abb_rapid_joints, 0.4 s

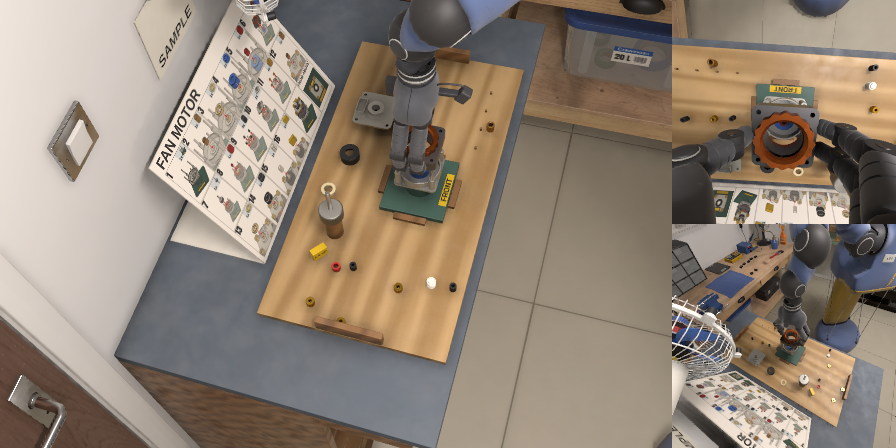R joints -4 133 -19 108 -54 33 62, 531 -736 166, -1 0 -100, 64 77 -1, 72, tips 0 -48 177, 15 47 178, -15 47 178. Torso joints 572. Base. Camera 863 11 1330, -11 -49 -87, -92 37 -10
MoveAbsJ [-3.9,132.7,-19.3,107.7,-53.9,33.2,62.3], vmax, fine, tool0;
g_MoveTo 71.9;
Set_thumb [0.0,-47.6,176.6];
Set_index [15.2,46.8,178.0];
Set_middle [-15.2,46.8,178.2];
Set_torso [571.7];
Set_base [0.0,0.0,0.0];

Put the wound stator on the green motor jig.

MoveAbsJ [-4.9,130.9,-19.5,108.3,-53.2,30.7,62.8], vmax, fine, tool0;
g_MoveTo 57.2;
Set_thumb [0.0,-22.0,171.6];
Set_index [15.2,26.2,174.9];
Set_middle [-15.2,27.2,175.2];
